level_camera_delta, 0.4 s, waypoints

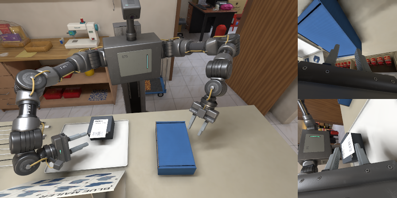R -299 587 362, 68 36 64, 3 86 -51, 40. L 207 559 395, -33 87 -37, 74 0 -67, 42. Base. Camera 1544, -1 68 73, 100 1 0

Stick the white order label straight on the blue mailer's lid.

R526525528502500500500 L500500500 B500500500
